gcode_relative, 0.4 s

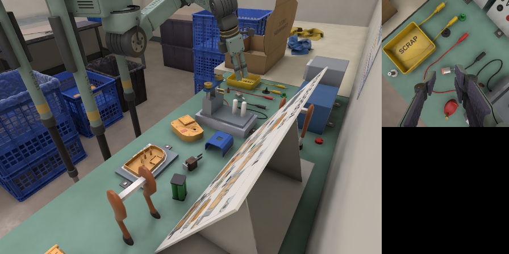R 632 68 107, 26 15 -95, 47 -88 -1, 36. Base. Camera 675 -786 461, -22 78 -58, 97 25 -3

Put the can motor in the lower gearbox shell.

G91 G1 X-0.1 Y0.6 Z-45.9 A-0.1 B-1.0 C8.8 S36.4
